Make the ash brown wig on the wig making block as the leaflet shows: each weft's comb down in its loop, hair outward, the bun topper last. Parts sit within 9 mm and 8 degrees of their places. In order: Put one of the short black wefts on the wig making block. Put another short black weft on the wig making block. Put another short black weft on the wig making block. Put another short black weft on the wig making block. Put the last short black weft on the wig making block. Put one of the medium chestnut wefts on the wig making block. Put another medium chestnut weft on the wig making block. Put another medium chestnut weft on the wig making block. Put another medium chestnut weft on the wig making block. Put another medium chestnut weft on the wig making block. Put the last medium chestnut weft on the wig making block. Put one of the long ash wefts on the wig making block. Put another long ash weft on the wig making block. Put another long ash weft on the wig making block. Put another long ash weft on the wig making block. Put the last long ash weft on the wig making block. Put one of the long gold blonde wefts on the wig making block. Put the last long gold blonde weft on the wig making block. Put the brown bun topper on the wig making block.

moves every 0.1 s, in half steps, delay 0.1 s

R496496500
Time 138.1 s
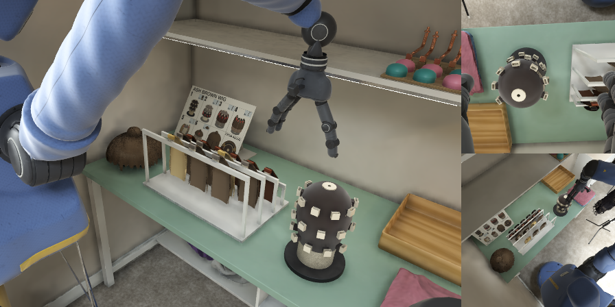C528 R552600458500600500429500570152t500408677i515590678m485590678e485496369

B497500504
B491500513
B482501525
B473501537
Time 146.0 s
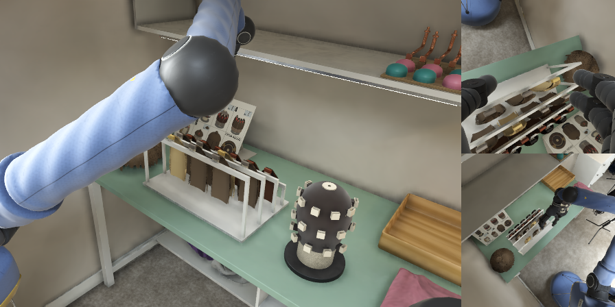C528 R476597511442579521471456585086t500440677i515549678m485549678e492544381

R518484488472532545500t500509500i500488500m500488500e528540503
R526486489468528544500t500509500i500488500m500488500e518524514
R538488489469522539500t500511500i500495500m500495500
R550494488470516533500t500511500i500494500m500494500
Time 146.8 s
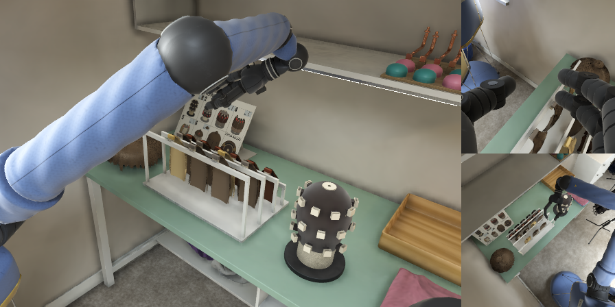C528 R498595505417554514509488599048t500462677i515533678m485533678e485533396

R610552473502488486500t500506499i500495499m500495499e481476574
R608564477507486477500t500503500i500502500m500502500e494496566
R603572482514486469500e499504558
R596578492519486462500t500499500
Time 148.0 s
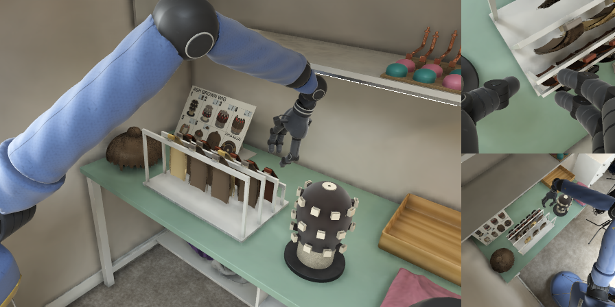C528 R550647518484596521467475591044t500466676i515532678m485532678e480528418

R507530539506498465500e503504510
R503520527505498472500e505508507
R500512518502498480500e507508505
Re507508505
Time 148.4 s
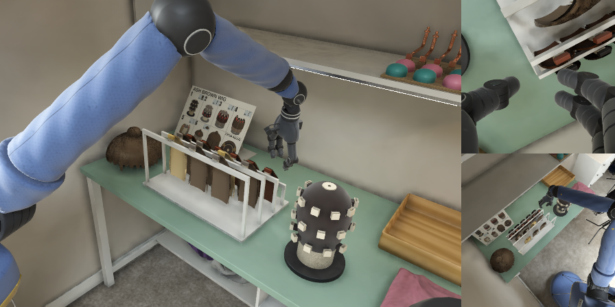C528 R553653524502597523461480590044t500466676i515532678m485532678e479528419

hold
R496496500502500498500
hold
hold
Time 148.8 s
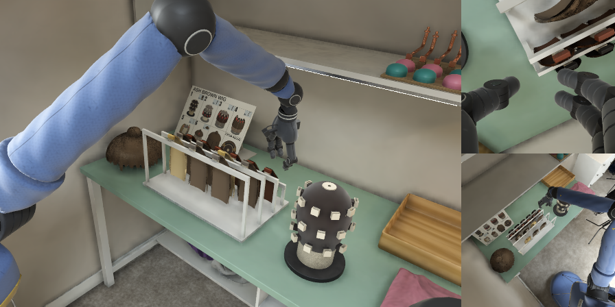C528 R552653525504597524461480590044t500466676i515532678m485532678e480528419

R503510512500498500500
R507522529500496502500
R508532547498494502500
R509536562496490500500
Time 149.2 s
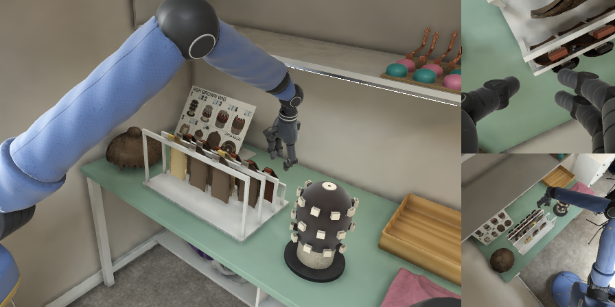C528 R554658531502597523459480589044t500466676i515532678m485532678e482532426

R505536573497488496500
R498536578497486494500e502540595
R487532571497486492500e493532586
R479526556497488492500e498530566
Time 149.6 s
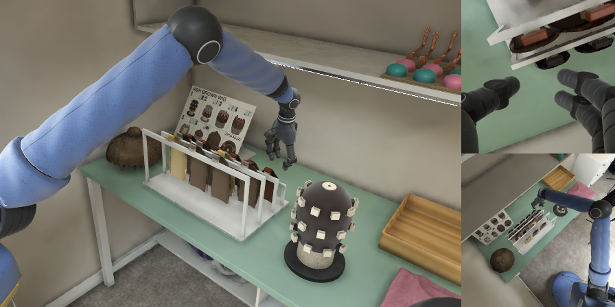C528 R554667547503598519449485585044t500466676i515532678m485532678e482539445

R477518537495492493500e502528547
R477512523493494495500e506528537
R483504510e507522525
R492498501
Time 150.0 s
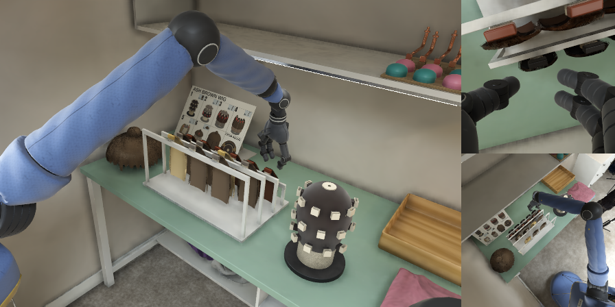C528 R550671553506599515445491583044t500466676i515532678m485532678e481542451

hold
hold
hold
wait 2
R500496498
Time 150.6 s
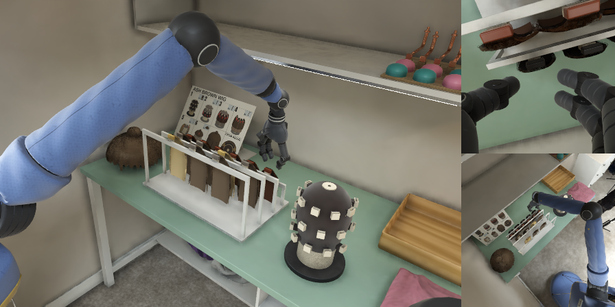C528 R550670553506599515445491583044t500466676i515532678m485532678e481541451

hold
hold
hold
R496510500t500501500
R496526498t500504499i500497499m500497499
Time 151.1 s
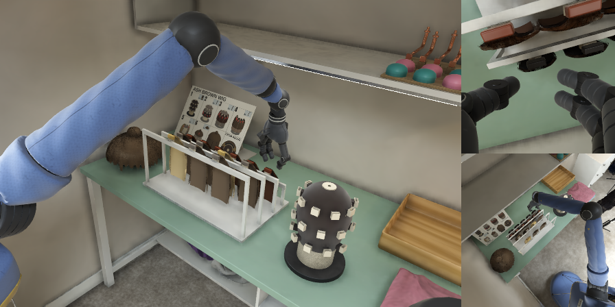C528 R551671553506599515445490583044t500466676i515532678m485532678e482542452

R496536498t500501500i500499500m500499500
R496534498t500503500i500497500m500497500
R496530498
R496524498500502500500i500499500m500499500
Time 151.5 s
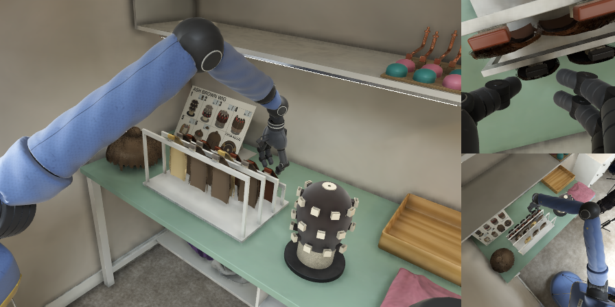C528 R550679553506599515445491583040t500468676i515530678m485530678e484546453

R496516498i500499500m500499500
R498510498t500502500i500499500m500499500
Rt500499500i500501500m500501500
Rt500502500i500499500m500499500
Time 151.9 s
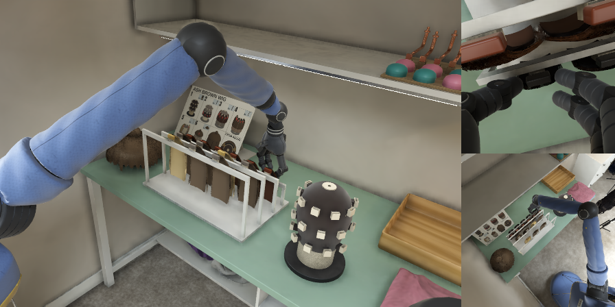C528 R550682553506599514446491584036t500470676i515529678m485529678e485547453

R498502500t500505499i500496499m500496499
Rt500507499i500494499m500494499
hold
Rt500505499i500496500m500496500
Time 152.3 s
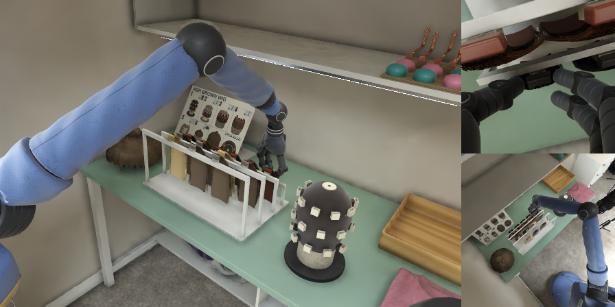C528 R550683553506599514446491584028t500475675i515526677m485526677e485548454

Rt500502500i500498500m500498500
hold
Ri500497500
hold
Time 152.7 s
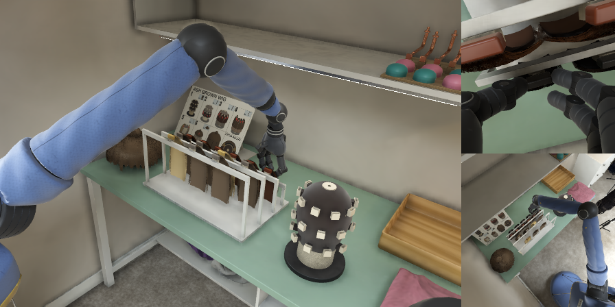C528 R550683553505599515446491584025t500476675i515525677m485523677e485548453

Rt500501500i500498500
hold
R498492498
R498482498
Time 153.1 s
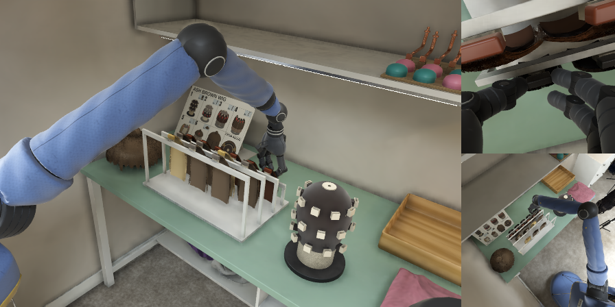C528 R550683553505599515446491584025t500476676i515525678m485523677e485548453

R498468498
R496452500
R506444497502502498500
R525440493508508497500
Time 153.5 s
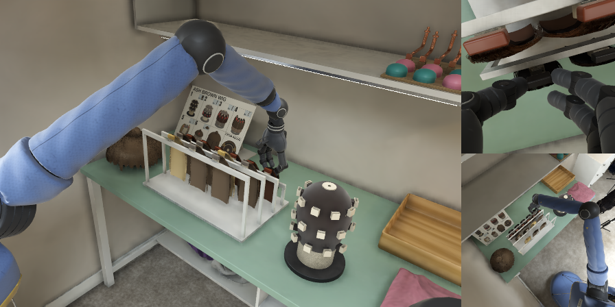C528 R550676553506599515446490584025t500476676i515525678m485523677e483544451

R539434479514518498500i500497499e516494452
R546428457516524500500e521490428
R540424434516526504500e523490412
R529426415511528507500
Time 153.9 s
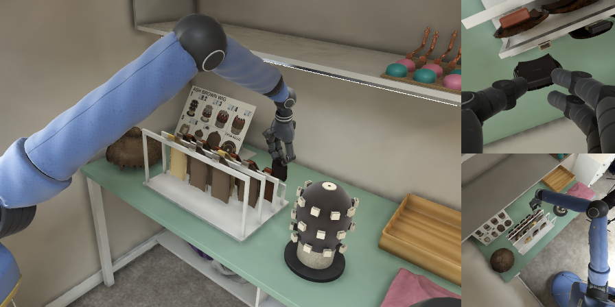C528 R559662547509597524458482589025t500476676i515525678m485523677e486540434

R516432399506530513500t500502500
R504442390500528516500t500503499m500499500
R495450378496528520500i500496499m500498500
R483456375493528521500t500504499e495486423
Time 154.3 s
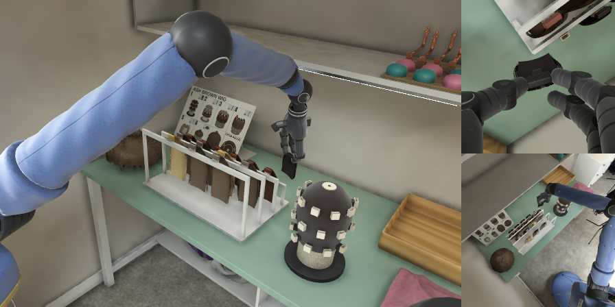C528 R562649525505596527480475595025t500477676i515525678m485523677e488536410

R477460372491530523500t500504499i500495499m500497500e490484430
R471466372489530525500t500505499i500494499e488486436
R471474372489528527500e487490442
R474478370487528525500t500505499i500492498m500498500
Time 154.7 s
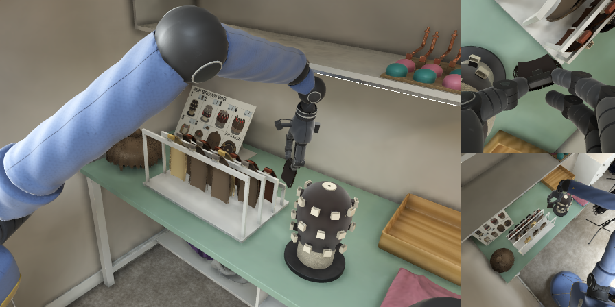C528 R558641497494597523506478597022t500478676i515525678m485520677e484532391

R480482369485528522500t500505499m500498500
R488486368485526522500i500491498
R498492367485528522500t500506498m500498499e489492476
R512498367485530520500e491494489
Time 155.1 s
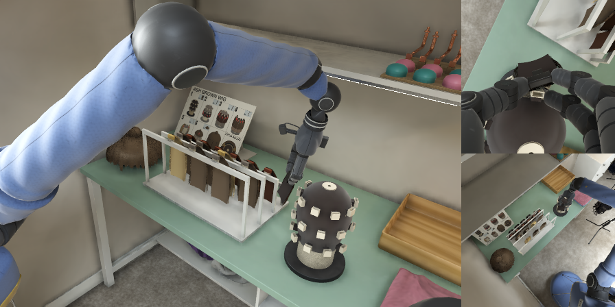C528 R554639469483597517528488595021t500478676i515524678m485518677e480530378

R530504369486530516500m500499500e501500504
R549514377486530514500e516512520
R564526391486532512500
R580536403489534511500t500505499
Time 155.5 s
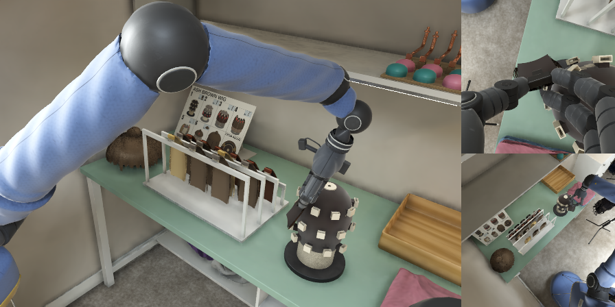C528 R562641442474596515551500586020t500478676i515524679m485517677e481532377

R593546419493534507500t500504499i500492498m500501500
R600556438497536506500
R602564458501538506500t500504499i500493498
R603568480505538507500
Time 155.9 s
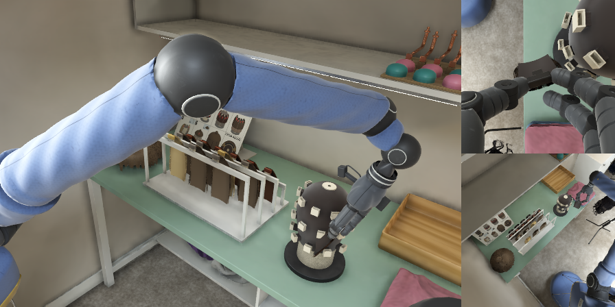C528 R583653426472594520572507569020t500478676i515524679m485518677e495548380

R595568502507536509500t500503499m500501500
R580564522511534509500
R564558536513530510500i500494498
R547546542513526512500
